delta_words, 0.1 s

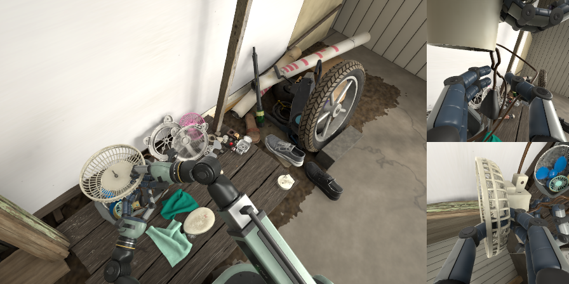R -182 726 362, -88 46 13, 46 89 -5, 0, tips 0 7 138, 12 19 149, -12 18 149. L -169 844 365, 19 -20 96, 95 -21 -23, 23, tips 0 20 146, 12 -20 147, -12 -19 147. Camera 1340, 7 82 56, 100 -8 0

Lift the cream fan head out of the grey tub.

R up 2 tipleft 1t500522480i500464482m500467485 L right 0 close 1t500500500i500501500m500500500
